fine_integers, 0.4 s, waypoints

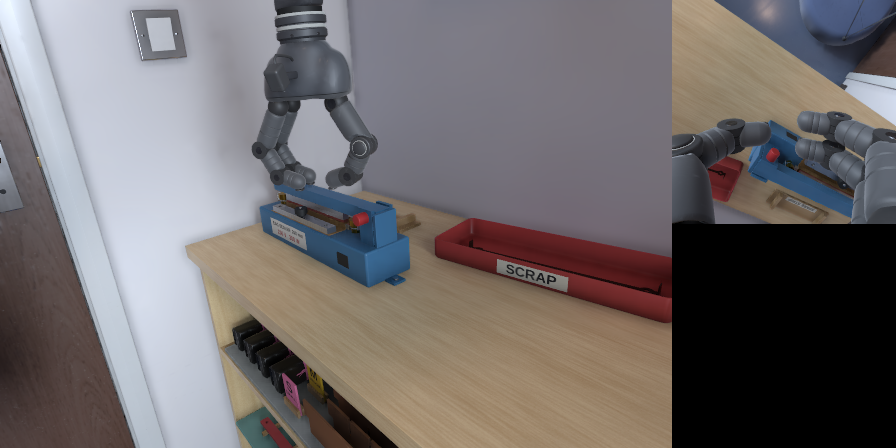R 588 -107 186, 0 0 -100, -43 90 0, 24, tips 0 -24 159, 15 22 160, -15 23 160. Camera 263 -570 339, 56 75 -35, 77 -62 -10
58761,-10725,18602,6921,-30626,-53,2387,0,-2409,15863,1517,2185,15959,-1517,2271,15995

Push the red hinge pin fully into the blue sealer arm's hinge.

done
